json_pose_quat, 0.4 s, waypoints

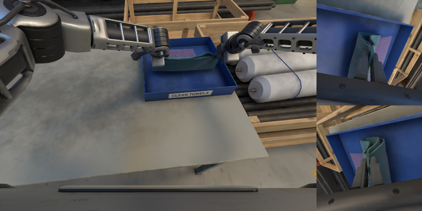R 648 -280 935, 60 5 -80, -80 -6 -60, 7. L 622 8 934, 60 5 -79, 79 7 61, 7. Base. Head 0 57. Camera 110 0 1336, 54 0 -84, 0 -100 0
{"right": {"position": [0.648, -0.280, 0.935], "rotation": [0.236, -0.698, 0.642, -0.213], "gripper": 0.007}, "left": {"position": [0.622, 0.008, 0.934], "rotation": [0.217, 0.640, 0.698, 0.236], "gripper": 0.007}, "base": [0.000, 0.000, 0.000], "head": [-0.001, 0.999]}

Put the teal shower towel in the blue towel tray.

{"right": {"position": [0.600, -0.284, 0.893], "rotation": [0.183, -0.713, 0.656, -0.165], "gripper": 0.005}, "left": {"position": [0.574, 0.005, 0.892], "rotation": [0.164, 0.655, 0.715, 0.181], "gripper": 0.005}, "head": [0.000, 0.999]}
